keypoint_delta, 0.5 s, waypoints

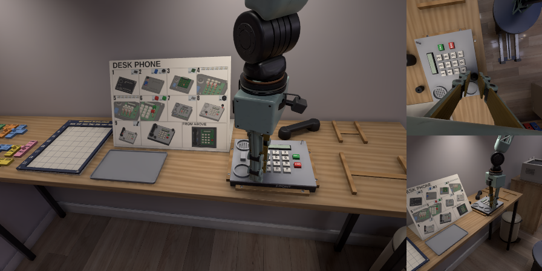R 97 459 432, 0 100 0, -47 0 -88, 24. Camera 520, -6 61 79, 99 11 0

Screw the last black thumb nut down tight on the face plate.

R500494501506499509496499490
